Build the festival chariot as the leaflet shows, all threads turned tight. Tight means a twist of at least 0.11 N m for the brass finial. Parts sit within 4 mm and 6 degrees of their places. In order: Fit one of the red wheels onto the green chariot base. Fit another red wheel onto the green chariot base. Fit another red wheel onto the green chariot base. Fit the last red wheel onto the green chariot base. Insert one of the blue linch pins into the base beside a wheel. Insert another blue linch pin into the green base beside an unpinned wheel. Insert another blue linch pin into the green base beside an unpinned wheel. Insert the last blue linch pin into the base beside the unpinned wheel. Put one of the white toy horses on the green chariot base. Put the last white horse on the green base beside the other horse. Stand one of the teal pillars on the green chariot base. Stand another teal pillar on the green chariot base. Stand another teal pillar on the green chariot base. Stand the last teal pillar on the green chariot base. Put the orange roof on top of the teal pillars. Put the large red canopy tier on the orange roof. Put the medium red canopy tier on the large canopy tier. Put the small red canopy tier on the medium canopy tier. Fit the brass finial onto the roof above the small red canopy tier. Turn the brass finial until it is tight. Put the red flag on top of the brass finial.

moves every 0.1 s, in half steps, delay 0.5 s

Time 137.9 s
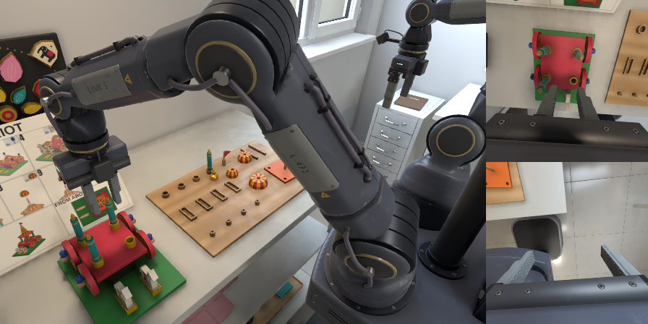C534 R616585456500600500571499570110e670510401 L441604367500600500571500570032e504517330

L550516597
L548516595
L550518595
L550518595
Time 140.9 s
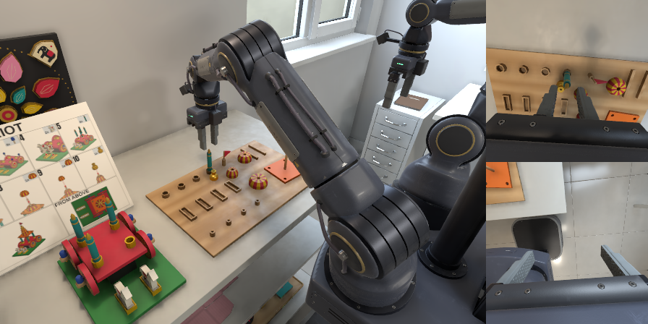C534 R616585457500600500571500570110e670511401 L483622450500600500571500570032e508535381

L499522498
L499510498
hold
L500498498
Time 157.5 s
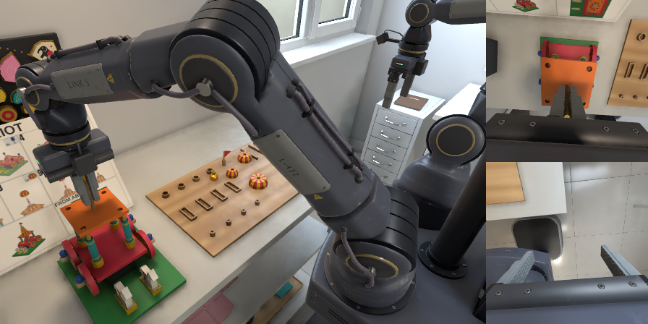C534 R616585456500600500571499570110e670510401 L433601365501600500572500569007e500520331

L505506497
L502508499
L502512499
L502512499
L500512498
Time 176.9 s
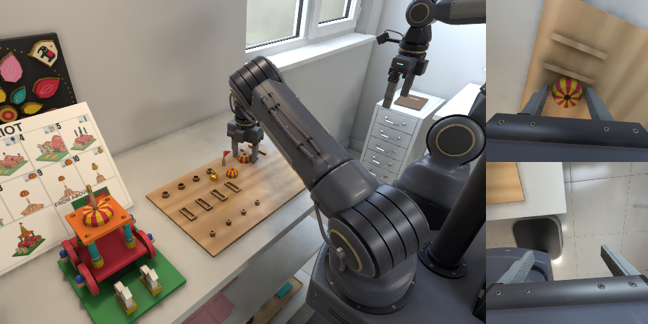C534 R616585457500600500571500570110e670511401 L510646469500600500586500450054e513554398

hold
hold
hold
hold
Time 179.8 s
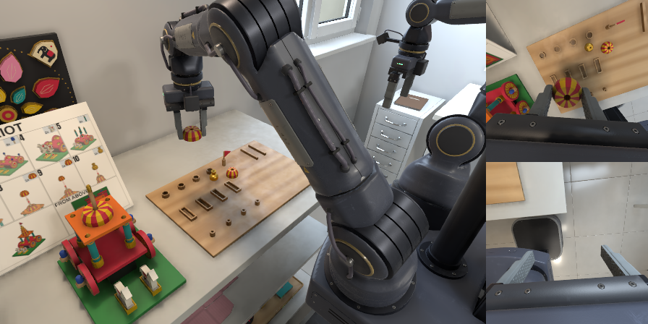C534 R616585457500600500571500570110e670510401 L474596419501600501594499533046e508518352

L439486414500472500500
L439486414500472500500
L440484412500472500500
L439484414500474500500
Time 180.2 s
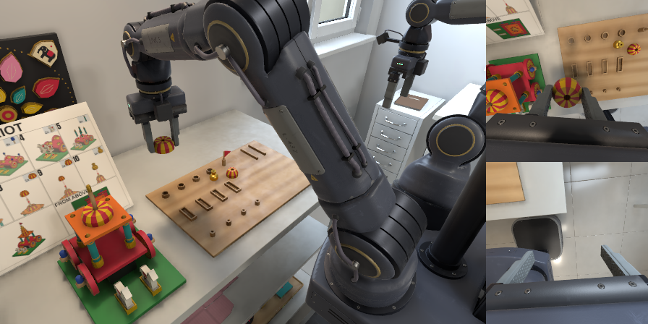C534 R616585456500600500571500570110e670510401 L460593400500600501584499554046e508515342

L445486422500478502500
L454490430500480502500
L470498455500486500500
L485508478
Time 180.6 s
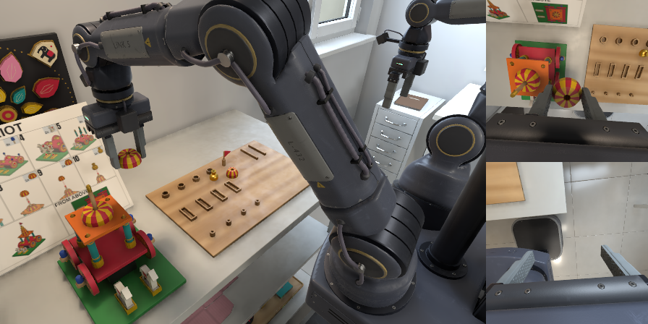C534 R616585456500600500571499570110e670510401 L446590382500600500570499571046e507515336

L496508493
L502500499500500502500
hold
hold
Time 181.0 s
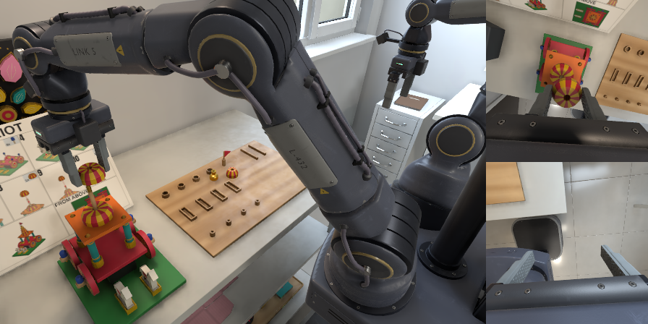C534 R616585456500600500571499570110e670510401 L435588366500600501558499581046e505517332

hold
hold
hold
L504500501
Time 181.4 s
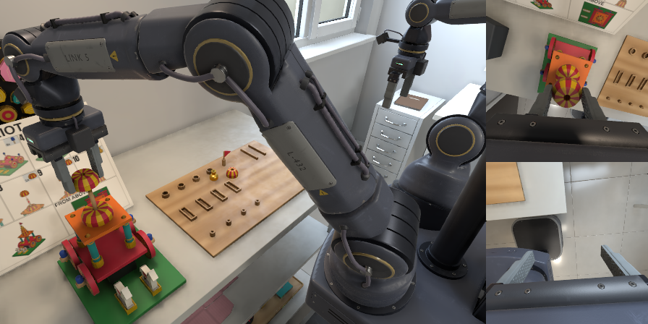C534 R616585456500600500571499570110e670510401 L433589365500600500557500582046e504518332

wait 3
L502502499500498500500
L504506499
L504512499
L502516499
L502528499
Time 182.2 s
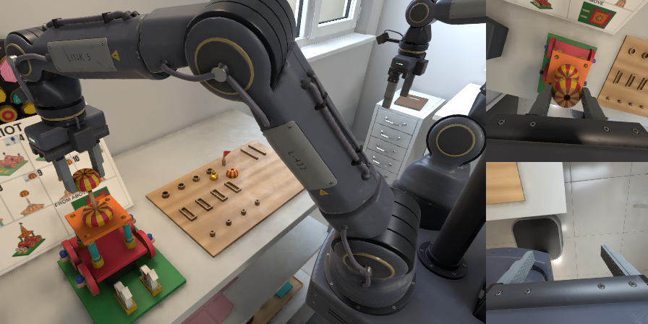C534 R616585456500600500571499570110e670510401 L434589365500600500557500582046e504517332

L502542499
L502548499
L502546499
L500534498
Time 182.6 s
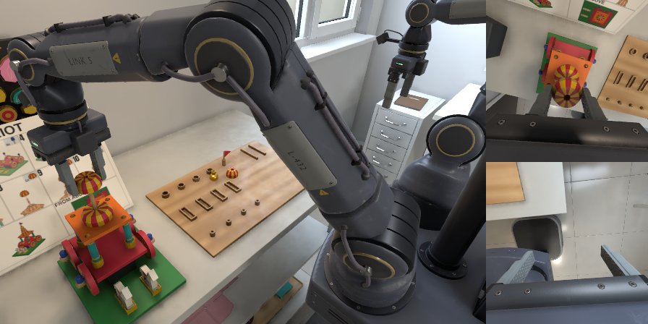C534 R616585456500600500571499570110e670510401 L434592365500600500556500583046e504517332

L500520498
L502508499
hold
hold
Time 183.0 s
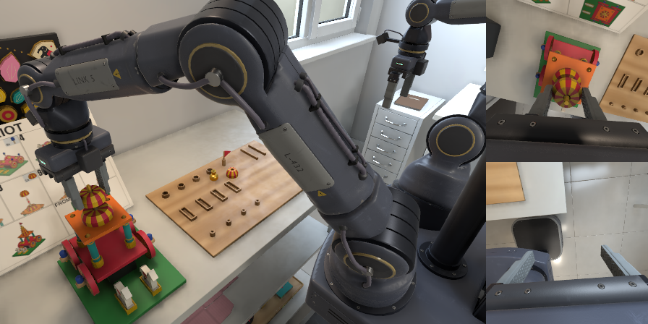C534 R616585456500600500571499570110e670510401 L434601365500600500556500583046e502519332

hold
hold
L502498499500500500510
hold
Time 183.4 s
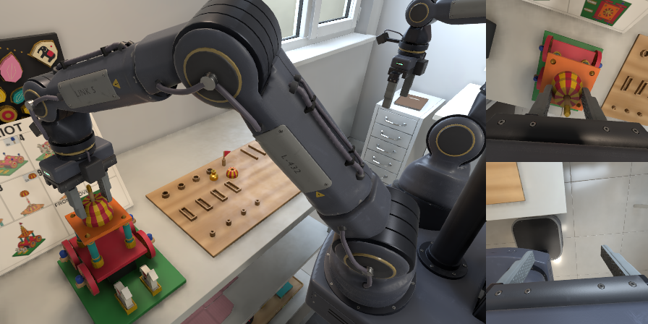C534 R616585456500600500571499570110e670510401 L434605365500600500556500583046e501520333

hold
hold
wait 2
L500488498
L500468498
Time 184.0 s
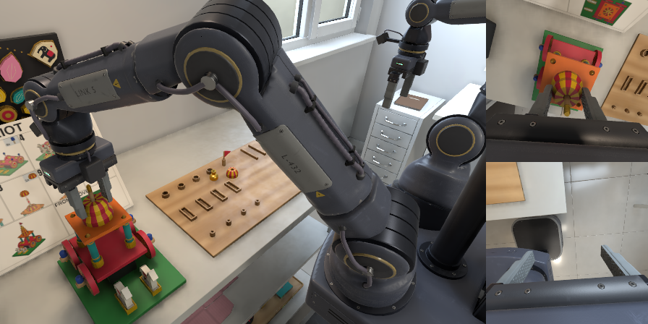C534 R616585456500600500571499570110e670510401 L434605365500600500556500583052e501520333

L503444503500506500500
L510424509500516500500
L521428522500524500500
L537450542500532500500
L550480562500532500500
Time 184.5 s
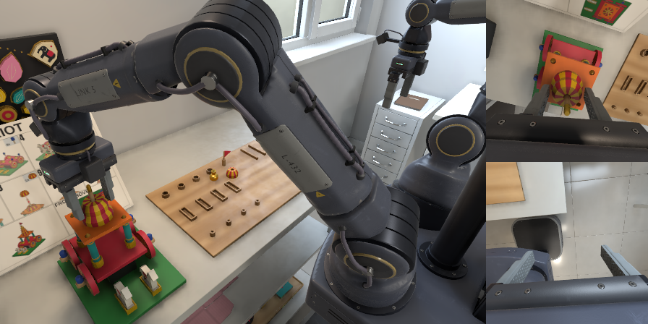C534 R616585456500600500571499570110e670510401 L434604365500600500556500583056e501520332

L559508575500530500500
L561530575500526500500
L562540573500522500500
L560546571500518500500
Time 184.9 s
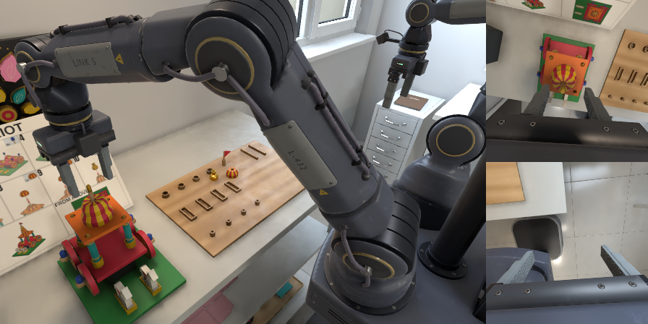C534 R616585456500600500571499570110e670510401 L436591367500600500565500576056e505517332

L559550569500516500500
L558552571500514498500e488512530
L557550570500512498500
L557550568502508500500
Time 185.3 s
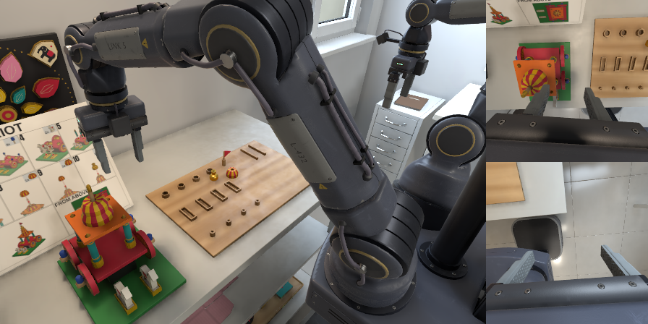C534 R616585456500600500571499570110e670510401 L448591382500600500580500560056e507515334

L558552571502504500500
L558550571
L560550573
L558550571
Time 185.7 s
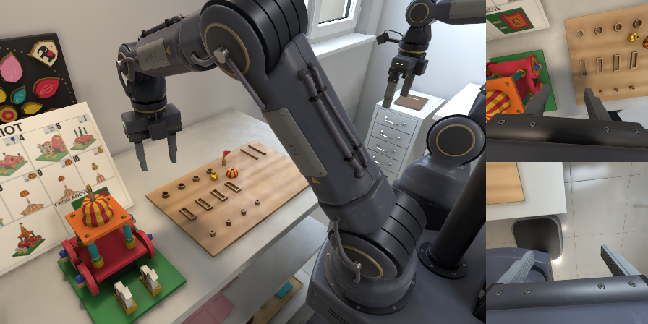C534 R616585457500600500571499570110e670510401 L461602398500600500587500549056e506516341

L557548570
L558548571
L557546570
L557546570
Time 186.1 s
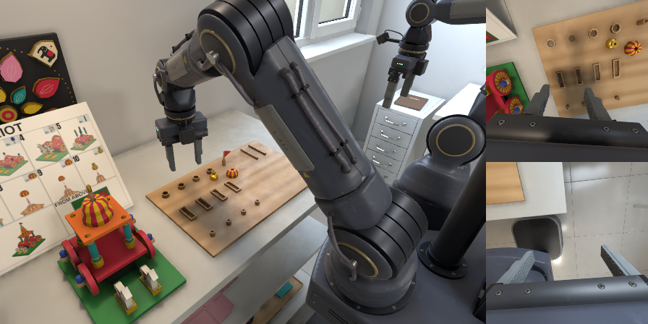C534 R616585456500600500571499570110e670510401 L473614414500600500589500545056e505520351

L555544570
L549538558
L535526540
L521514524
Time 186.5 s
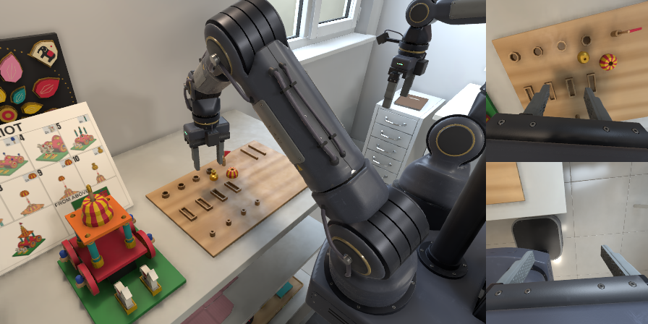C534 R616585457500600500571499570110e670510401 L486625430500600500589500545056e506525366

hold
hold
hold
hold
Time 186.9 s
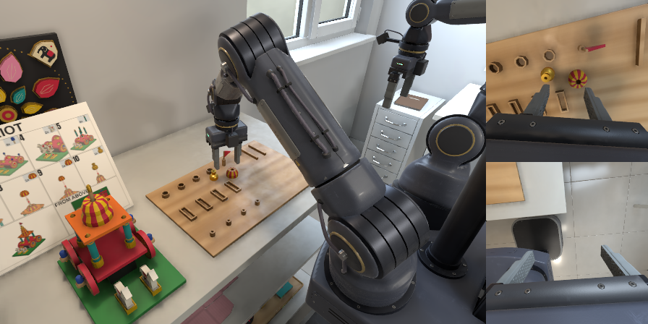C534 R616586457500600500571499570110e670510401 L498635445500600500589500545056e509533380

hold
L499500496
hold
L499498498
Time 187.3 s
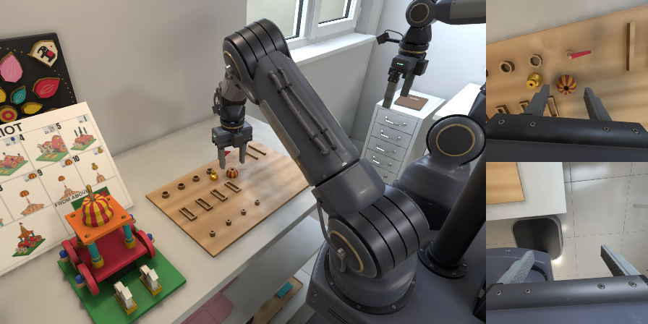C534 R616585457500600500571500570110e670510401 L500637448500600500589500545056e511535383

hold
hold
L500510498
L501520496
L501530496500502502500
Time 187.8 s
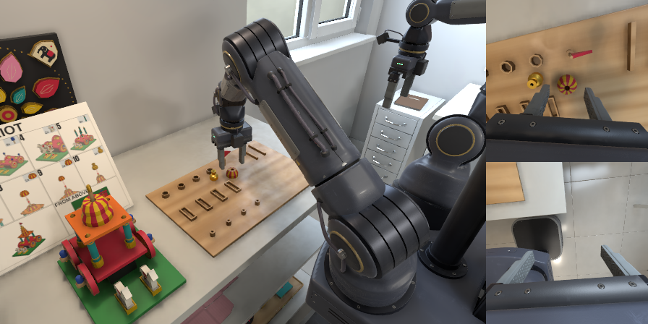C534 R616585457500600500571500570110e670510401 L500637448500600500589499545056e510535383

L503534497
L505530497
L500518498
L500508498
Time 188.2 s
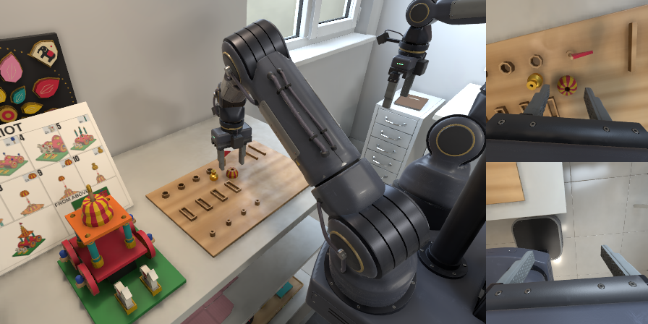C534 R616585457500600500571500570110e670510401 L500638448500600500589499545056e510535383

hold
hold
L500498498500500500460
L500498498500500500460
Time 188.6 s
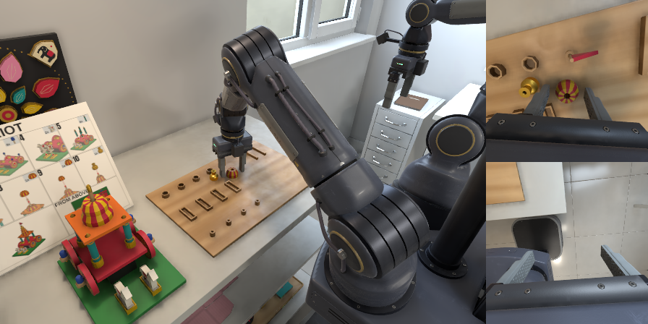C534 R616585457500600500571500570110e670510401 L500645447500600500589500545056e510538386

L500498498500500500460
hold
L500500498500500500460
L500500498500500500463
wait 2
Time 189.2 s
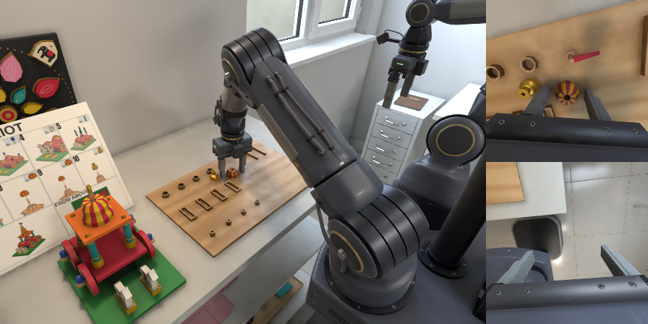C534 R616585457500600500571500570110e670510401 L500645447500600500589500545056e510539386

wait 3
L499476498500498500500
L496450493500496500500
L486424480500490500500
L476410465500486500500
L461410449500484500500
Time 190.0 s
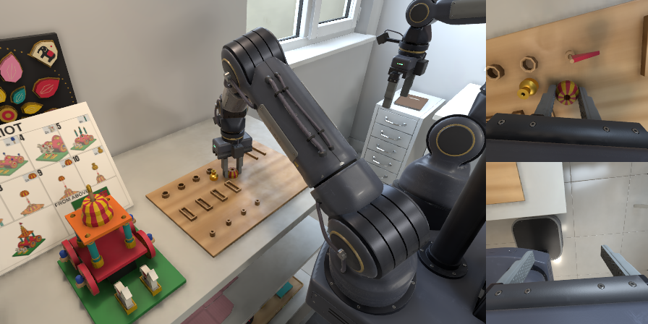C534 R616585457500600500571500570110e670510401 L500645447500600500589500545036e510539386

L450420436500486500500e487456429
L443428430500488500500
L442436428500490500500
L439440423500490500500
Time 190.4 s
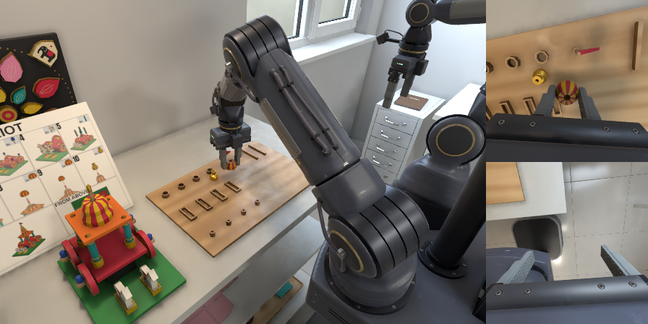C534 R616585457500600500571500570110e670510401 L498634445500600500587501549036e511533382

L438446418498490500500
L440452421498490500500
L438454420500492500500
L436454418500492500500
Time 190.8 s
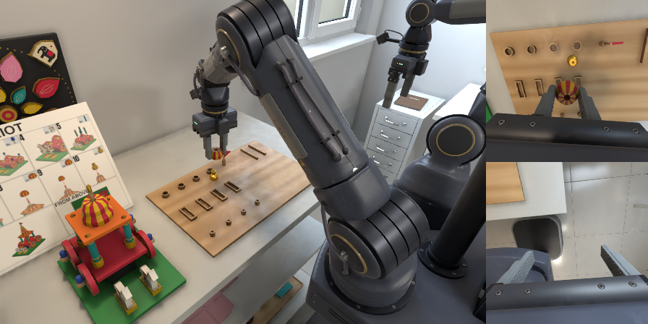C534 R616585457500600500571500570110e670510401 L487617431499600500582500558036e509523367

L436456418500492500500
L435458415500492500500
L435460415500492500500
L433460415500492500500
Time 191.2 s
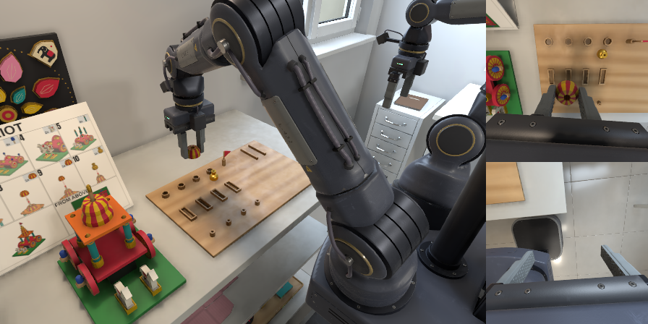C534 R616585457500600500571500570110e670510401 L474605414500600500577500564036e509517352

L434462417500490500500
L436464418500488500500
L435466415498488501500
L435474415498484501500
